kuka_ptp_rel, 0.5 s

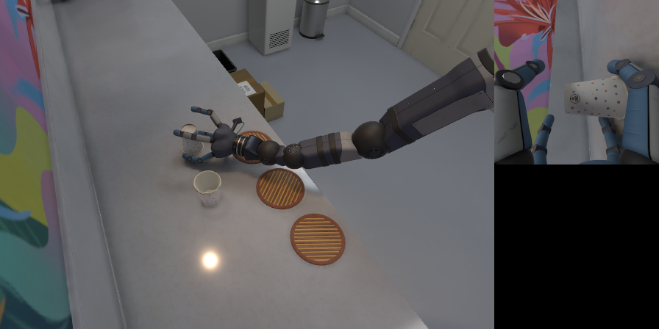R joints 32 31 45 17 10 -131, 540 -441 65, 67 -74 -6, 50 50 -71, 126, tips 0 -72 147, 70 0 146, 0 70 146, -72 0 147. Torso joints 421. Base. Camera 660 182 711, -27 -54 -80, -89 45 -1

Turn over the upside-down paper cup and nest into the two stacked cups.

GRIP(115.4)
SET_index({index_x -8.9, index_y 0.0, index_z 1.0})
SET_middle({middle_x 0.0, middle_y -8.9, middle_z 1.0})
